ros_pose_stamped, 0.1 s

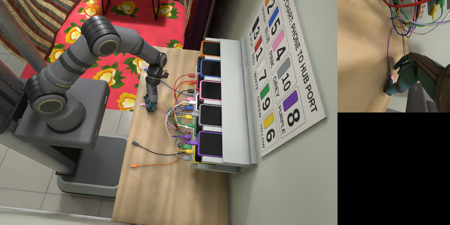R 347 125 1, -44 -24 -86, 35 -93 8, 19, tips 13 16 90, 14 58 91, 5 36 61. Base. Camera 459 -325 832, -1 46 -89, 99 10 4
pose: {position: {x: 0.3468, y: 0.1249, z: 0.0014}, orientation: {x: 0.951, y: 0.163, z: -0.247, w: 0.086}}
gripper: {position: 0.0187}
thumb: {thumb_x: 0.0132, thumb_y: 0.0156, thumb_z: 0.0903}
index: {index_x: 0.0142, index_y: 0.0579, index_z: 0.0913}
middle: {middle_x: 0.0049, middle_y: 0.0359, middle_z: 0.0609}
base: {forward: 0.0000, left: 0.0000, turn_left: 0.000}

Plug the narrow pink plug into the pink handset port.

pose: {position: {x: 0.3468, y: 0.1253, z: 0.0040}, orientation: {x: 0.951, y: 0.163, z: -0.247, w: 0.087}}
gripper: {position: 0.0192}
thumb: {thumb_x: 0.0143, thumb_y: 0.0161, thumb_z: 0.0904}
index: {index_x: 0.0143, index_y: 0.0586, index_z: 0.0913}
middle: {middle_x: 0.0048, middle_y: 0.0360, middle_z: 0.0614}
base: {forward: -0.0001, left: 0.0000, turn_left: 0.000}
